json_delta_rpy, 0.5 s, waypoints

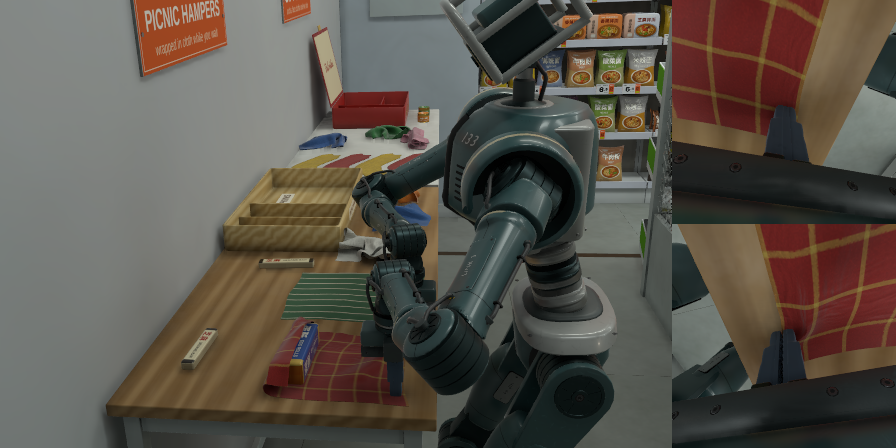R 234 36 15, 0 1 -100, 100 0 0, 2. L 246 204 13, -1 -1 -100, -100 0 1, 0. Base. Camera 170 1281 706, 15 -93 -34, -99 -14 -4

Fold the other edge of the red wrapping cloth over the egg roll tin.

{"right": {"position": {"x": -0.5, "y": -1.1, "z": -3.0}, "rotation": {"roll": -0.3, "pitch": 0.3, "yaw": -0.1}, "grip": 0.00}, "left": {"position": {"x": 7.3, "y": -0.3, "z": 6.5}}, "base": {"forward": 0.0, "left": -0.1, "turn_left": 0.0}}
